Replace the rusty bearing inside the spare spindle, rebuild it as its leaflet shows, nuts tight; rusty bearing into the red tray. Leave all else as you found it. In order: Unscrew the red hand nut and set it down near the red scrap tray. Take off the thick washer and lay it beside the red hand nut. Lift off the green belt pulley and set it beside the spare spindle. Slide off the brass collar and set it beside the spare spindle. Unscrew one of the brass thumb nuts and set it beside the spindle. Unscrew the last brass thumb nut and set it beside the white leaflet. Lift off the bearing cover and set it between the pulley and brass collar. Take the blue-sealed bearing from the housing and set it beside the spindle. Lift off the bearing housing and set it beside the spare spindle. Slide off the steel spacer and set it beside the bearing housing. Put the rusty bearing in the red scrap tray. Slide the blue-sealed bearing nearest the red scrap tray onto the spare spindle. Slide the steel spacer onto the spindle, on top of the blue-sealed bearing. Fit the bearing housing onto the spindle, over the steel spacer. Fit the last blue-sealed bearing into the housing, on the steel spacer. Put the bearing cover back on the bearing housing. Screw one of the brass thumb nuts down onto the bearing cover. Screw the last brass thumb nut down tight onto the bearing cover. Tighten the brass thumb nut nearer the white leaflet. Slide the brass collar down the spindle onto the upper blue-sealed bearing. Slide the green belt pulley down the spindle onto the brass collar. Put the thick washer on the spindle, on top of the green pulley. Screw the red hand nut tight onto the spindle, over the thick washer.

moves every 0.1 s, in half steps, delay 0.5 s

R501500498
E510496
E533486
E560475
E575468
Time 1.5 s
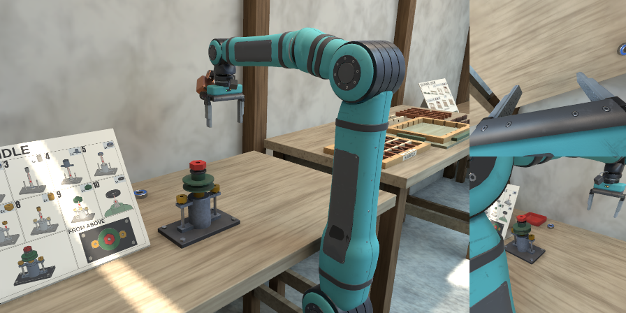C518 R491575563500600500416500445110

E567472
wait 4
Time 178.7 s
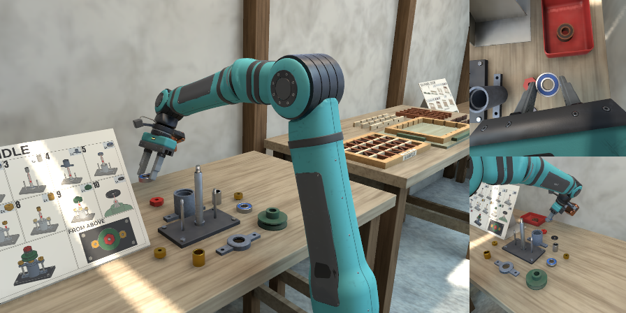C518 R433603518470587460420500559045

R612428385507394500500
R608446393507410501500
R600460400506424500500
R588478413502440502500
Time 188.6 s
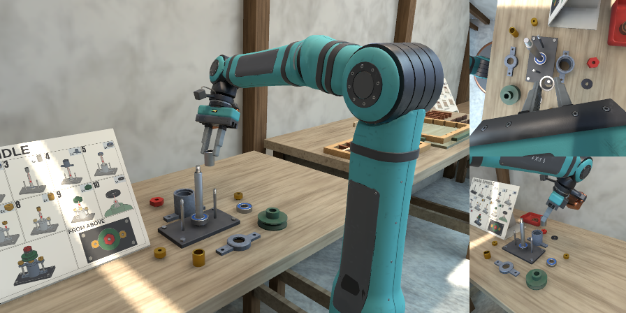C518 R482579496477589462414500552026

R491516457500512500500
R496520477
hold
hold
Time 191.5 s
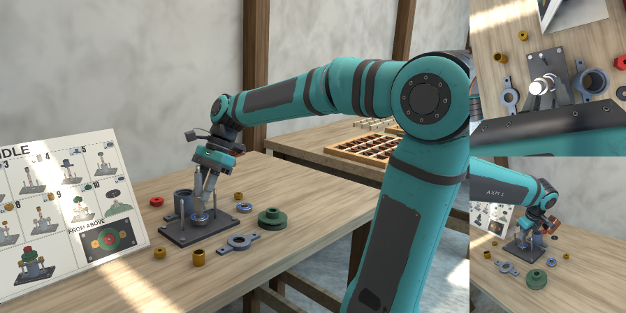C518 R476605475466589470434500575026

hold
hold
hold
hold
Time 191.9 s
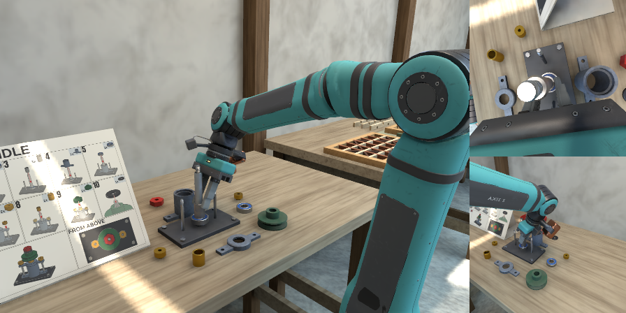C518 R476608475466589470434500575026

hold
R500476500
R500450500
R500410500
R502382498
R502362498
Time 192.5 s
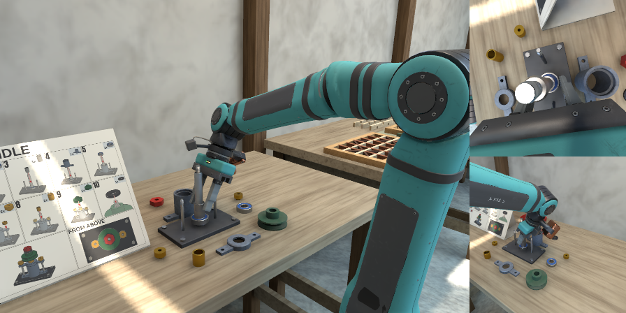C518 R476609475466589470434500575046

R502356498
R498370502
R493394509498500500500
R479422531498502500500
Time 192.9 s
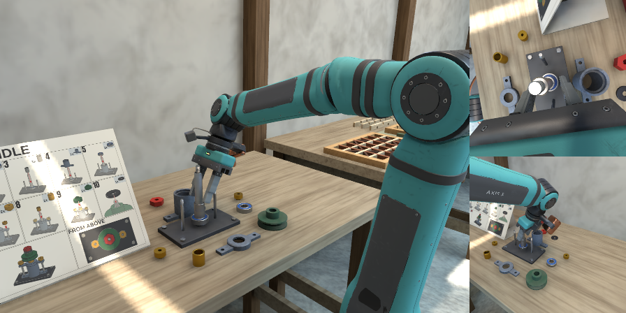C518 R476601475466589470434500575046

R463450559498502500532
R445482587
R435510602500504500500
R442538591
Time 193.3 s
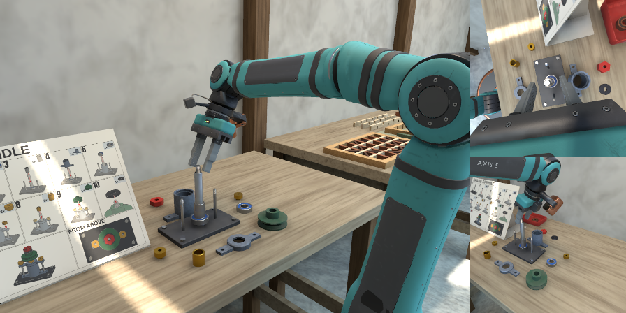C518 R476580475466589470434499575046

R458558567
R477580537
R490596517
R497602504
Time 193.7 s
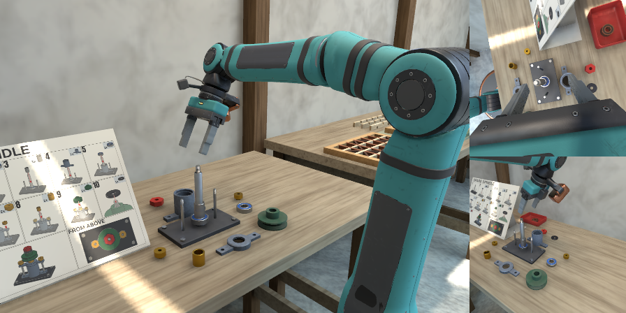C518 R471573484466589470434500575078

R500600500
R502588498
R502572498
R502546498
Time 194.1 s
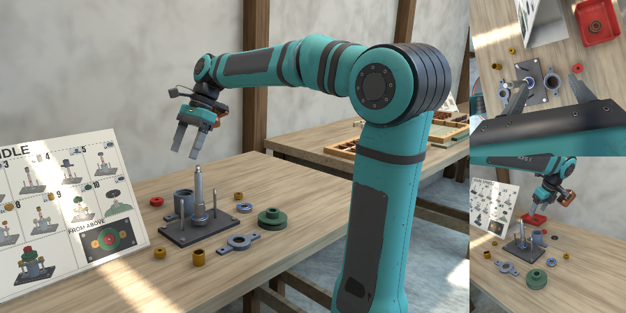C518 R464581494466589470435500576078

hold
hold
hold
R500502498
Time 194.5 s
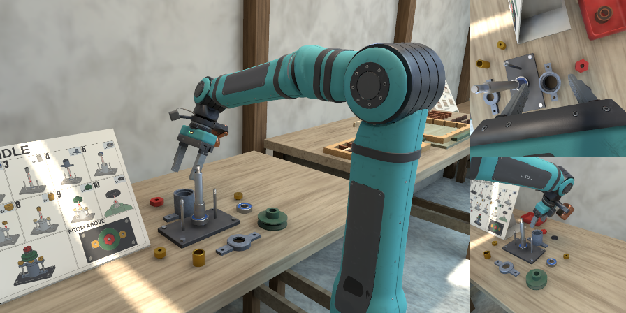C518 R464596494465589470435500576078

hold
hold
hold
hold
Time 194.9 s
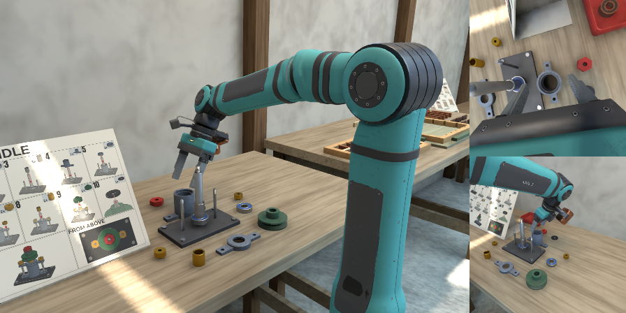C518 R464600494465589471435500576078

R502514498
R502528498
R502542500
R502548500
R500544500
R500538498
R500526498
R502514498500500500460
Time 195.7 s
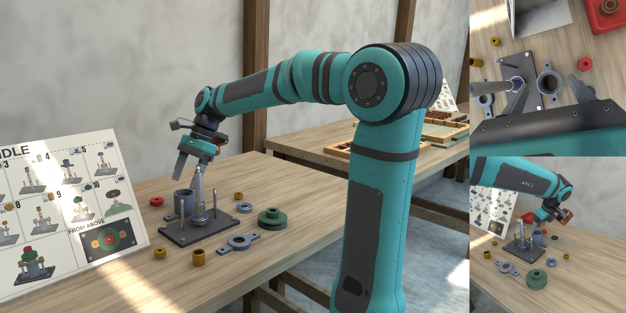C518 R464602494465589471435500576078

R502506498500500500460
R502502498500502500460
R500502498500502500490
R500502498500500500490
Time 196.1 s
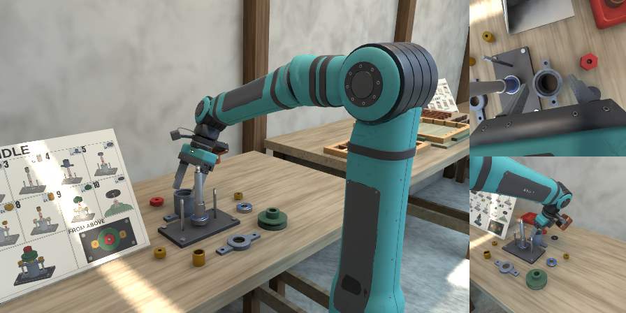C518 R464608495465589471435500576078

R500502498500500500490
hold
hold
hold
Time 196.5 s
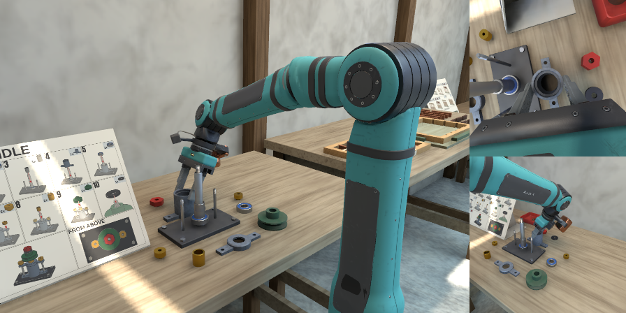C518 R464610494465589471435500576058

hold
R500480498
R500456498
R502424498
R502400498
R504374499
R505358495
R510346485500498502500
R515344476
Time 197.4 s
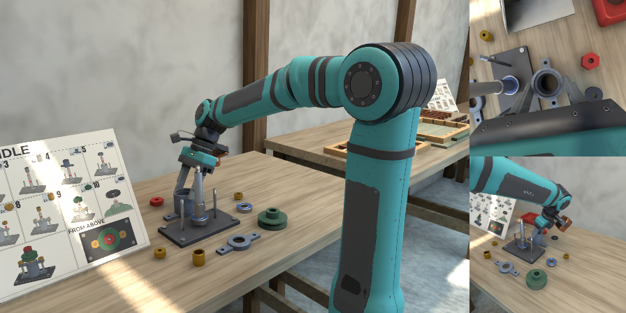C518 R464609494465589471436500577058

R525354461500496502500
R533368450
R539394437
R544422429500498500500
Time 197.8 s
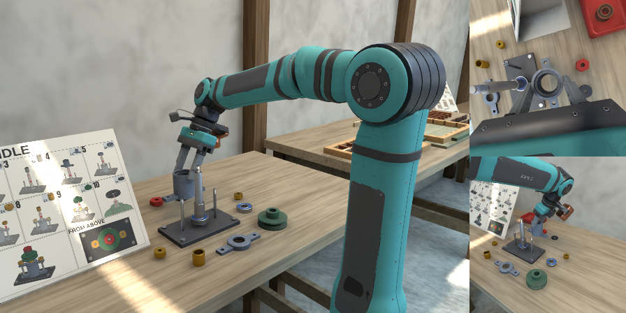C518 R464592494466589471436500577058

R545454426
R542482431
R534506446
R526520461
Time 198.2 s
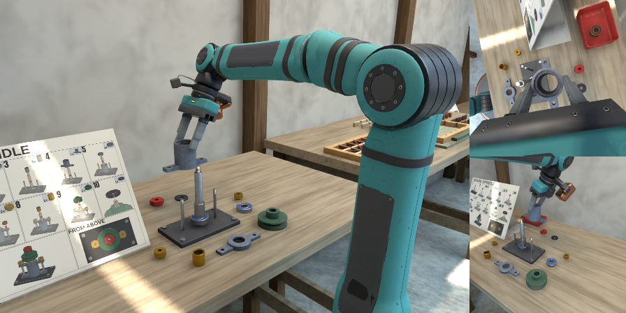C518 R467570490466589471435500576058

R515520478
hold
hold
hold
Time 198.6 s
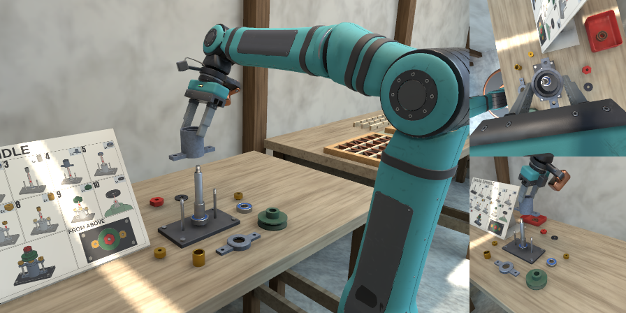C518 R473561479466589470434500575058

hold
hold
hold
hold
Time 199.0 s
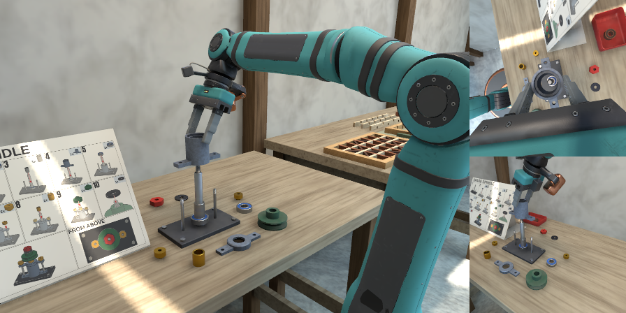C518 R476564475466589470434500575058

hold
R502508498498498502500
R502522498
R502544498
R502564498500498500500
R502582498
R502590498
R502582498
R502570498
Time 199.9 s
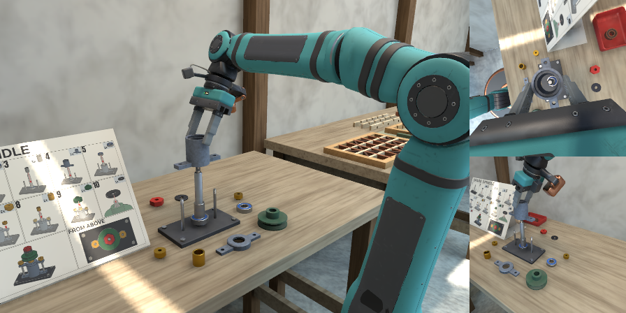C518 R476566475466589470434500575058

R502564498
R502568498
R502578498
R502586498
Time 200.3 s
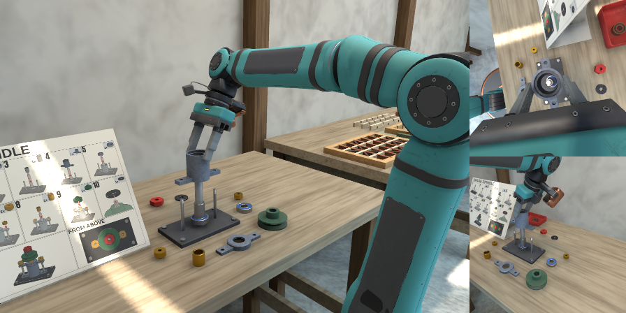C518 R476577475466589469433500574058

R502584498
R502576498
R502560498
R502544498
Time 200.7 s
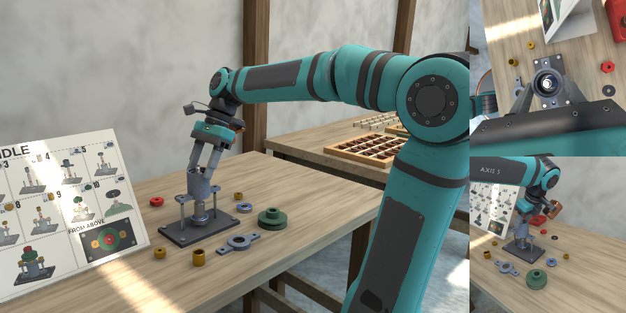C518 R476588475466589469433500574058

R502526498
R502512498
hold
hold
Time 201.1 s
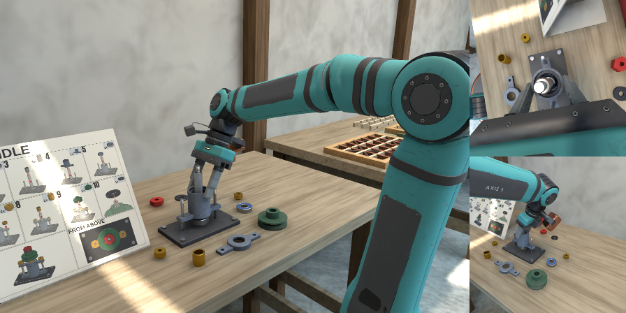C518 R476601475466589469433500574058

hold
R500506498500500500520
hold
hold
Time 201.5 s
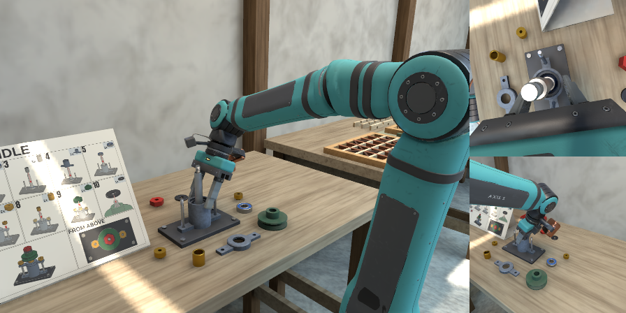C518 R476607475466589469433500574058

hold
hold
hold
hold
hold
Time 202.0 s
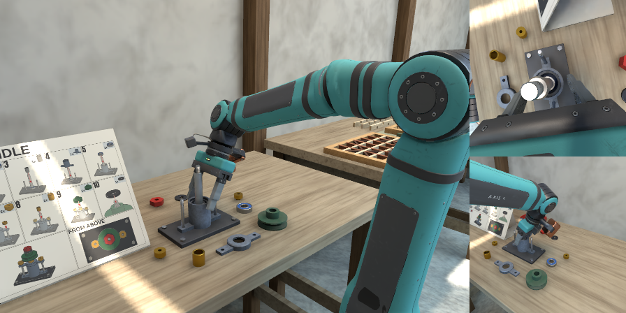C518 R476607475466589469433500574078

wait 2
R500482500
R506466503
R523456520
R546458540500500500488
R576474567
R600492587
R610510596
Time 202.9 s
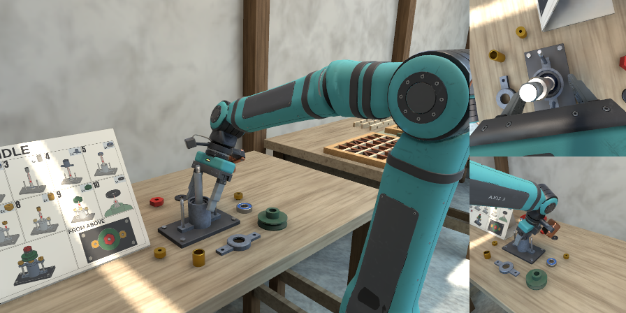C518 R476607475466589469433500574078

R609524594
R596536584
R582544571
R563550552
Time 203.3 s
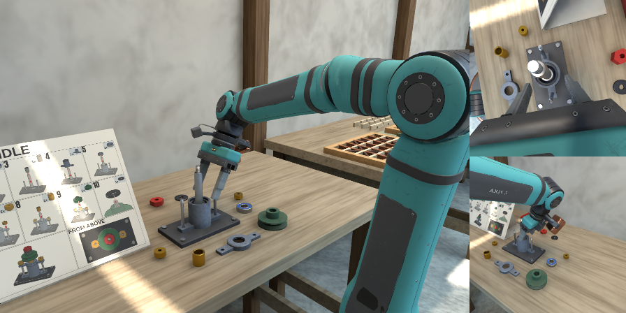C518 R481601479466589469433500574066

R543550535
R525538520
hold
hold
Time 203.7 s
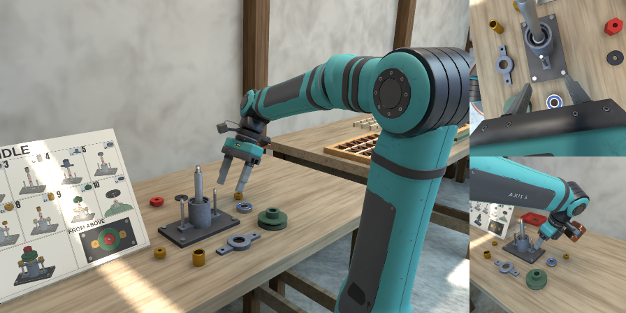C518 R497603493466589469433500574066

hold
hold
hold
hold
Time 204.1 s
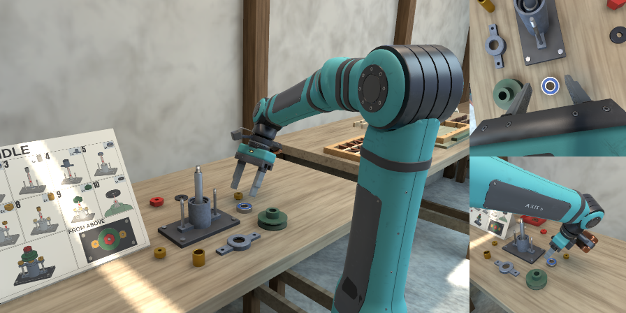C518 R505610500466589469433500574066

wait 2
R500514498
R500528498
R501542496500502500500
R500548498
R502546498
R502540498
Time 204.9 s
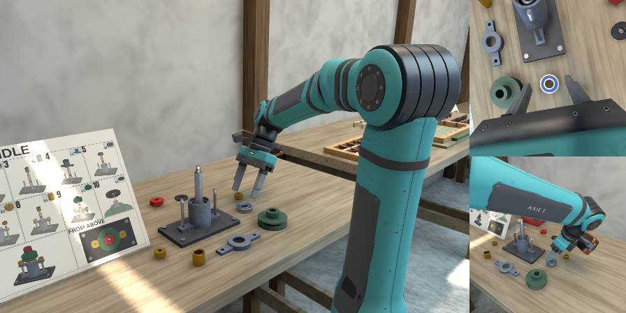C518 R506611501466589469433500574066

hold
R500514498502500500460
R500506498502500500460
R500502498502500500460
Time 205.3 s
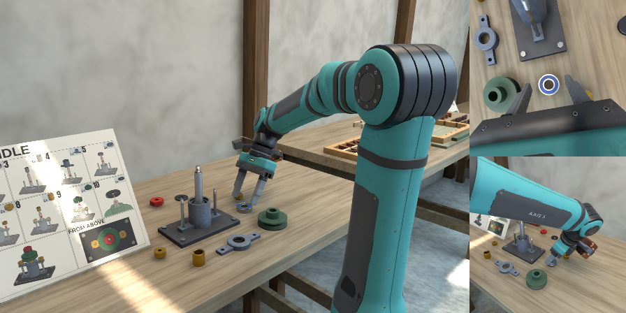C518 R506617501466589469433500575066

R500500498500500500460
R500500498500500500490
R500500498500500500490
R500500498500500500490
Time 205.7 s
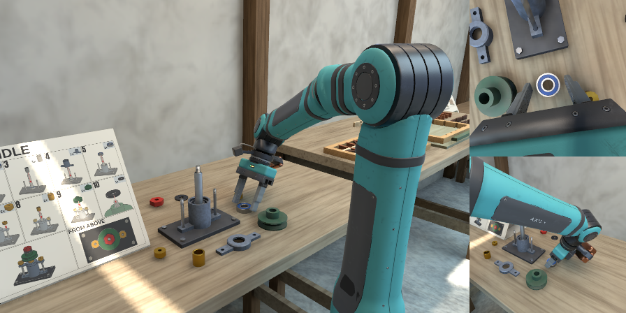C518 R506621501466589470434500575053

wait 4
R500478498
R499452496
R491412491
R481380481
R464360468
R450354454
R438358442
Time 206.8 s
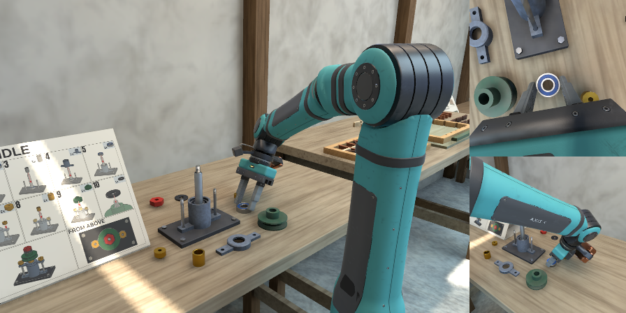C518 R506621501466589470434500575046

R430366432
R425380427
R423396425
R423414427
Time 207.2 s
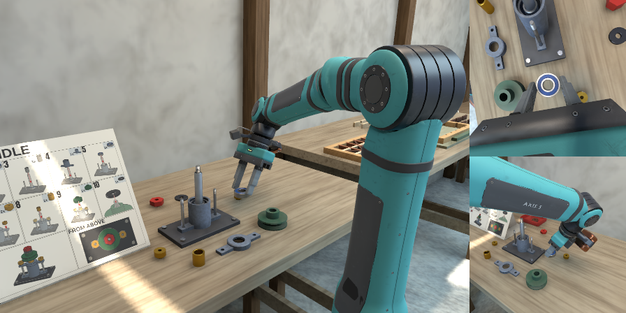C518 R503606499466589470434500575046

R426434431
R431456436
R440478444
R454502458
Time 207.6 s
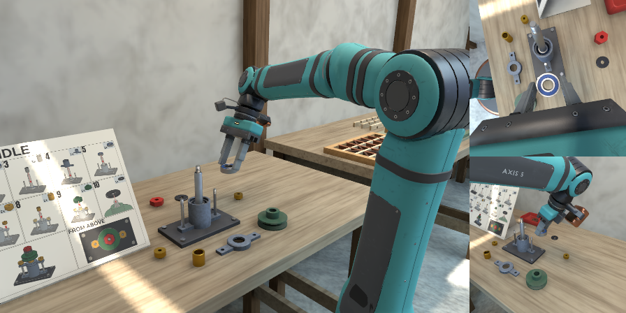C518 R493585490467589470434500575046

R470518473
R484522485
hold
hold
